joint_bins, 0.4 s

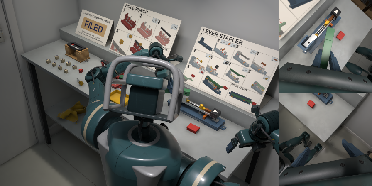R joints 100 76 -60 134 -64 91 11, 319 -221 186, 26 33 -91, 80 -59 1, 105. L joints 87 55 -62 100 -79 92 -15, 485 214 150, 17 -39 -91, -89 -45 3, 24. Torso joints 255. Base. Camera -511 -455 966, 61 54 -58, 66 -75 1

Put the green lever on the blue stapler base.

128 128 128 128 128 128 128 244 132 126 124 136 111 122 189 0 128 128 128 128
